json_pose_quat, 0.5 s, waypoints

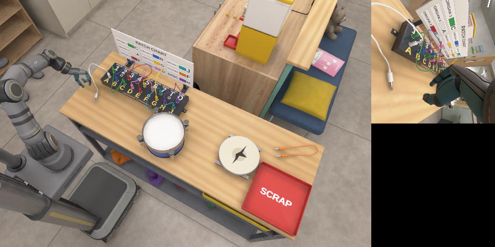R 439 109 156, -30 -36 -88, 77 -64 0, 12, tips 12 22 104, 13 57 105, 5 37 62. Base. Camera 13 -741 1259, 39 22 -89, 49 -87 0
{"arm": {"position": [0.439, 0.109, 0.156], "rotation": [0.102, 0.879, 0.411, -0.219], "gripper": 0.012, "thumb": [0.012, 0.022, 0.104], "index": [0.013, 0.057, 0.105], "middle": [0.005, 0.037, 0.062]}, "base": [0.000, 0.000, 0.000]}

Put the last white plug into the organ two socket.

{"arm": {"position": [0.472, 0.124, 0.103], "rotation": [0.095, 0.898, 0.255, -0.344], "gripper": 0.013, "thumb": [0.013, 0.022, 0.104]}}
